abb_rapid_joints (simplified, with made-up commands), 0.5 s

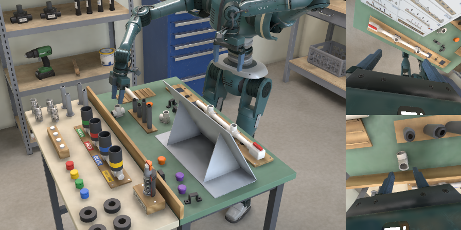R joints 78 27 -99 62 -102 65 48, 612 -203 88, 20 -3 -98, 14 99 0, 50. L joints -34 130 44 118 120 -77 50, 383 242 344, 0 0 -100, 0 -100 0, 110. Torso joints 489. Base. Camera 1554 1145 997, -59 -61 -52, -72 69 1
T_ROB_R: MoveAbsJ [78.3,26.8,-99.0,62.2,-101.9,64.8,47.9], v10, fine, tool0;
T_ROB_R: g_MoveTo 49.8;
T_ROB_L: MoveAbsJ [-34.4,130.2,43.5,117.6,119.8,-77.0,50.1], v10, fine, tool0;
T_ROB_L: g_MoveTo 110.0;
Set_torso [489.1];
Set_base [0.0,0.0,0.0];

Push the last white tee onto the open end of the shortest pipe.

T_ROB_R: MoveAbsJ [77.9,26.1,-99.1,61.1,-102.2,64.4,47.9], v10, fine, tool0;
